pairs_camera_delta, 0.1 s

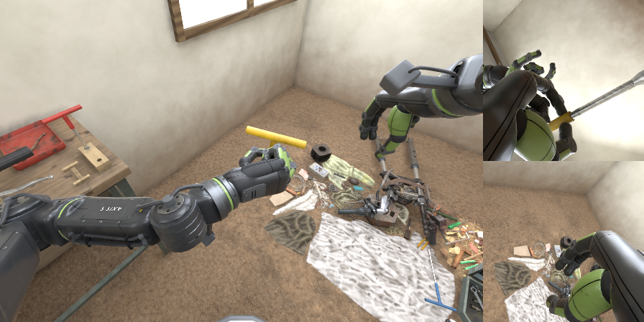R 248 -35 410, 1 68 73, -2 -73 68, 34, tips 15 22 124, 23 72 125, 6 71 126, -10 40 66, -22 39 60. L 63 -23 434, 26 -72 65, -97 -19 18, 2, tips 18 -33 107, 20 -56 108, 7 -46 63, -10 -43 56, -22 -42 51. Base. Head 0 47. Camera 1354, 0 -68 -73

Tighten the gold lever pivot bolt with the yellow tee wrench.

R: position x=+0 y=+0 z=-1 thumb thumb_x=+0 thumb_y=+0 thumb_z=-1 index index_x=+0 index_y=+0 index_z=+0 middle middle_x=+0 middle_y=+0 middle_z=+0 ring ring_x=+0 ring_y=+0 ring_z=+0 little little_x=+0 little_y=+0 little_z=+0 | L: position x=+0 y=+0 z=-1 grip=-2 thumb thumb_x=+1 thumb_y=-7 thumb_z=-4 index index_x=+1 index_y=+8 index_z=-4 middle middle_x=+0 middle_y=+0 middle_z=+0 ring ring_x=+0 ring_y=+0 ring_z=+0 little little_x=+1 little_y=+1 little_z=+1 | base forward=+1 left=+1 turn_left=+0.2
